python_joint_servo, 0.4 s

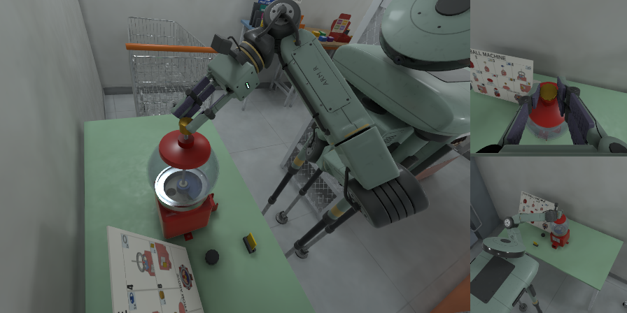R joints -54 116 49 114 99 105 -75, 705 -31 1198, 74 18 -65, 24 -97 0, 30. Torso joints 607. Base. Camera 813 292 1462, -42 -56 -72, -89 40 21
arm.servo_j([-0.945, 2.025, 0.854, 1.985, 1.723, 1.834, -1.306])
arm.gripper.move(0.030)
torso.move(0.607)
base.move(0.000, 0.000, 0.000)

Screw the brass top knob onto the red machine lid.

arm.servo_j([-0.944, 2.026, 0.861, 1.987, 1.727, 1.835, -1.316])
arm.gripper.move(0.022)
